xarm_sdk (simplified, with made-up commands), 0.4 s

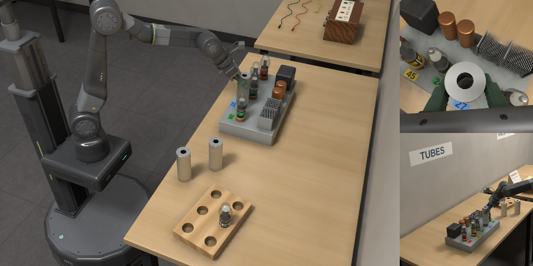R 601 332 184, 53 34 -78, 54 -84 0, 47. Base. Camera 939 -892 1029, -30 69 -66, 92 39 -1
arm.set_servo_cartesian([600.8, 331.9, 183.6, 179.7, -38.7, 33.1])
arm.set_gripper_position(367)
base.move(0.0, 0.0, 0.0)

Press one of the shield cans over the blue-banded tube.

arm.set_servo_cartesian([601.3, 331.6, 161.9, 179.7, -38.7, 33.1])
arm.set_gripper_position(292)
base.move(0.1, -0.1, 0.0)
